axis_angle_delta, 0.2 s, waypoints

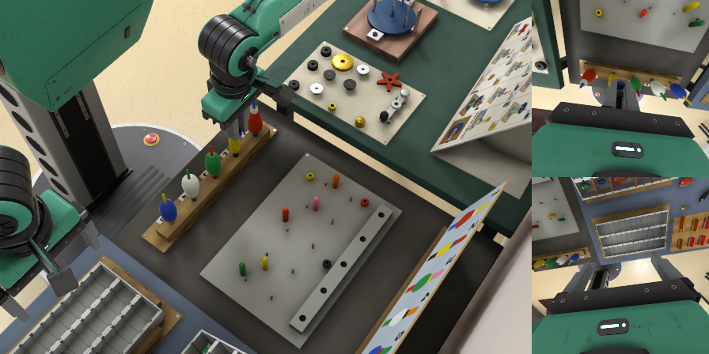R 451 -343 1063, 0 0 -100, 0 -100 0, 110. L 411 54 905, 1 0 -100, 0 -100 0, 13. Base. Camera 858 -423 1797, -33 41 -85, 79 61 -2

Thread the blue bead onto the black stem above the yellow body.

right position: 0.1 0.0 -0.1; rotation: -0.87 -0.47 -0.13 0.1
left position: -1.9 1.3 1.7; rotation: 0.28 0.26 -0.92 0.9; gripper: 0.0
base: 0.0 0.0 0.0
